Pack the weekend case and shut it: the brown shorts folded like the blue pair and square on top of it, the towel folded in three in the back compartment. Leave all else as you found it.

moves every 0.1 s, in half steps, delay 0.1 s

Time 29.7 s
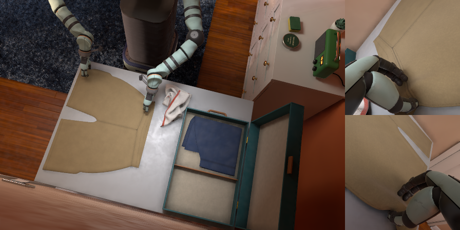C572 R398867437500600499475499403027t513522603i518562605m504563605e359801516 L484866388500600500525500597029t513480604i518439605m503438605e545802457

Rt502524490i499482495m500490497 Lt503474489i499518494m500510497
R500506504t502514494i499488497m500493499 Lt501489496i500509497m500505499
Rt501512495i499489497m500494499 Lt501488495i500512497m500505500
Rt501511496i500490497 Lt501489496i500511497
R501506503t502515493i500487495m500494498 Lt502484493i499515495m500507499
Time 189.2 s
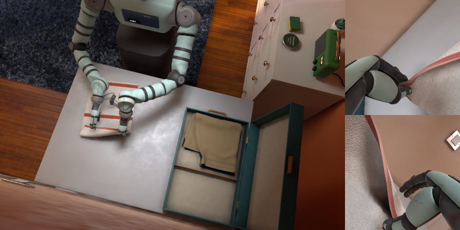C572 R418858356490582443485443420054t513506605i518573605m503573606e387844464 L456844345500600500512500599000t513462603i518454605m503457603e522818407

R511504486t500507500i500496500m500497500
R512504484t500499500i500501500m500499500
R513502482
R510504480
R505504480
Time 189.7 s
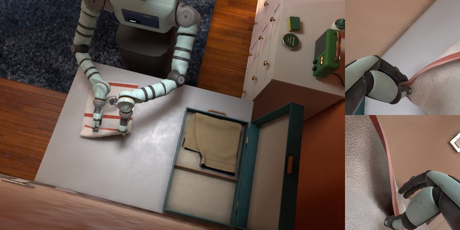C572 R421859352490582443486442420047t513510605i518570605m504570606e390844460 L456844345500600500512500599000t513462603i518454605m503457603e522818407

R504502479
R499500478
R494500480
R490500482
R486500489
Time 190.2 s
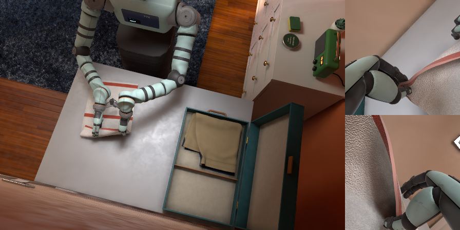C572 R421859345490582443486442420049t513509605i518570605m504570606e393841455 L456844345500600500512500599000t513462603i518454605m503457603e522818407

R482502496
R477502500
R476500504
R477500507e477488500
R475502506
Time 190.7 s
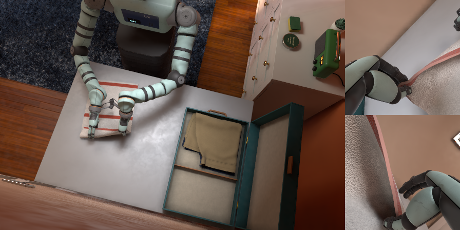C572 R416859344490582443486442420049t513509605i518570605m504570606e390840455 L456844345500600500512500599000t513462603i518454605m503457603e522818407

R477502507
R477502507
R480500506
R481500507
R485502505
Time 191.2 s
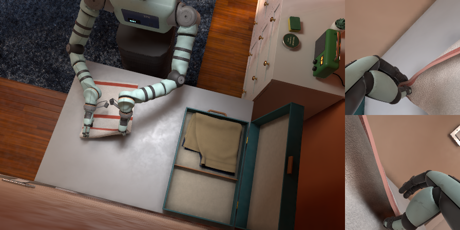C572 R409859345490582443486442420049t513509605i518570605m504570606e385838457 L456844345500600500512500599000t513462603i518454605m503457603e522818407

R488502504
hold
hold
hold
hold
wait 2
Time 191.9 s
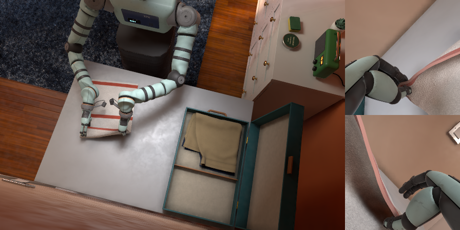C572 R406860346490582443486442420049t513509605i518570605m504570606e383838458 L456844345500600500512500599000t513462603i518454605m503457603e522818407

hold
R502502501t500503500i500498500m500499500
Rt501511499i500493500m500496499
R502502504t500505500i500495500m500495500
R501504505t500504500i500495500m500495500
Rt500502500i500496500m500495500
R501502503t500503500i500495500m500495500
R502502504t500504500i500495500m500495500
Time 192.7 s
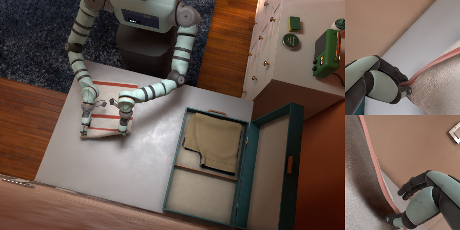C572 R406860347490582443486442420036t513515604i517564605m504564605e383839459 L456844345500600500512500599000t513462603i518454605m503457603e522818407

R502502504t500504500i500495500m500495500
R502502504t500504500i500495500m500495500
R502502504t500504500i500495500m500495500
R501502503t500504500i500495500m500495500
R501504503t500506500i500495500m500495500
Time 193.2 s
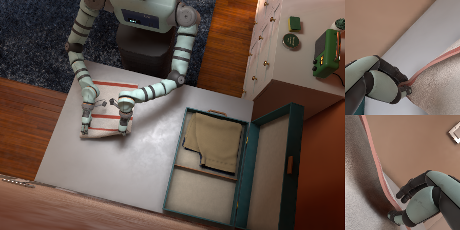C572 R406861347490582443486442420023t513520604i517556605m504557605e383839459 L456844345500600500512500599000t513462603i518454605m503457603e522818407

R502504504t500504500i500495500m500495500
R502502504t500504500i500495500m500495500
R502502504t499504500i500495500m500495500
Rt499504500i500495500m500495500
R501502503t500505500i500495500m500495500
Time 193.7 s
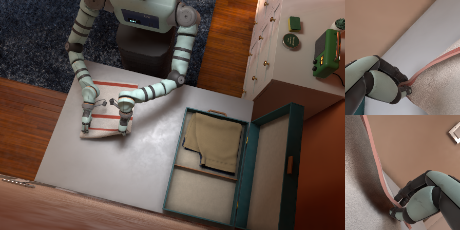C572 R406861348490582443486442420010t513526605i517549605m504550605e383839460 L456844345500600500512500599000t513462603i518454605m503457603e522818407

Rt500505500i500494500m500495500
Rt500505500i500494499m500494500
Rt500505500i500494499m500494500
Rt500507499i500494498m500494499
Rt501513496i499491497m500495497
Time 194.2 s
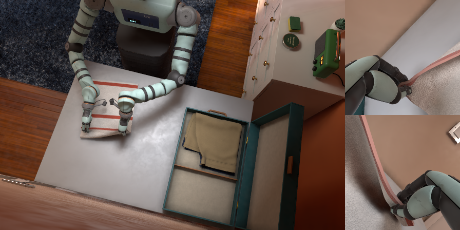C572 R406861348490582443486442420001t513530605i518544606m504543606e383840460 L456844345500600500512500599000t513462603i518454605m503457603e522818407

Rt503526489i498483492m501491494
Rt504536481i497477487m501488492
Rt505536481i497476487m501487493
hold
hold
